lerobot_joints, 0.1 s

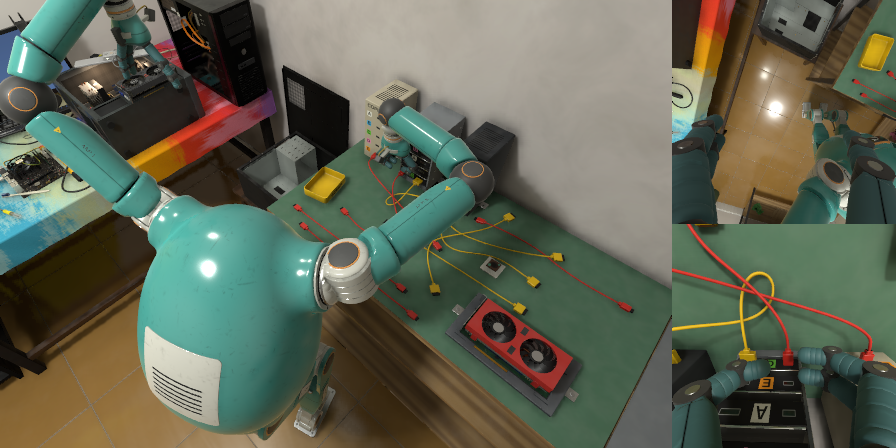R joints 117 63 -79 95 87 -87 -14, 589 -185 882, 18 -9 -98, 31 95 -3, 26, tips 0 -22 130, 12 21 131, -12 21 131. L joints 47 146 5 84 -35 115 -77, 329 389 1221, 0 0 -100, 0 -100 0, 126, tips 0 75 145, 12 -74 147, -12 -74 147. Torso joints 363. Base. Camera -271 -395 1722, 55 28 -79, 40 -91 -4
{"right_j1.pos": 117.3, "right_j2.pos": 63.2, "right_j3.pos": -78.8, "right_j4.pos": 95.4, "right_j5.pos": 87.4, "right_j6.pos": -87.2, "right_j7.pos": -13.6, "right_grip.pos": 21, "right_thumb_x.pos": 0.0, "right_thumb_y.pos": -21.9, "right_thumb_z.pos": 129.8, "right_index_x.pos": 11.5, "right_index_y.pos": 21.2, "right_index_z.pos": 130.6, "right_middle_x.pos": -11.5, "right_middle_y.pos": 21.2, "right_middle_z.pos": 130.6, "left_j1.pos": 47.3, "left_j2.pos": 146.3, "left_j3.pos": 4.6, "left_j4.pos": 83.5, "left_j5.pos": -35.4, "left_j6.pos": 115.0, "left_j7.pos": -76.9, "left_grip.pos": 100, "left_thumb_x.pos": 0.0, "left_thumb_y.pos": 75.1, "left_thumb_z.pos": 145.4, "left_index_x.pos": 11.5, "left_index_y.pos": -74.1, "left_index_z.pos": 146.5, "left_middle_x.pos": -11.5, "left_middle_y.pos": -74.1, "left_middle_z.pos": 146.5, "t1.pos": 362.7, "forward.pos": 0.0, "left.pos": 0.0, "turn_left.pos": 0.0}

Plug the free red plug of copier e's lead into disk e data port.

{"right_j1.pos": 119.5, "right_j2.pos": 67.1, "right_j3.pos": -77.2, "right_j4.pos": 99.4, "right_j5.pos": 91.1, "right_j6.pos": -92.8, "right_j7.pos": -1.0, "right_grip.pos": 21, "right_thumb_x.pos": 0.0, "right_thumb_y.pos": -21.7, "right_thumb_z.pos": 129.9, "right_index_x.pos": 11.5, "right_index_y.pos": 21.6, "right_index_z.pos": 130.9, "right_middle_x.pos": -11.5, "right_middle_y.pos": 21.7, "right_middle_z.pos": 131.0, "left_j1.pos": 47.3, "left_j2.pos": 146.2, "left_j3.pos": 4.6, "left_j4.pos": 83.5, "left_j5.pos": -35.4, "left_j6.pos": 115.0, "left_j7.pos": -76.9, "left_grip.pos": 100, "left_thumb_x.pos": 0.0, "left_thumb_y.pos": 75.1, "left_thumb_z.pos": 145.4, "left_index_x.pos": 11.5, "left_index_y.pos": -74.1, "left_index_z.pos": 146.5, "left_middle_x.pos": -11.5, "left_middle_y.pos": -74.1, "left_middle_z.pos": 146.5, "t1.pos": 362.4, "forward.pos": 0.2, "left.pos": 0.0, "turn_left.pos": 0.0}
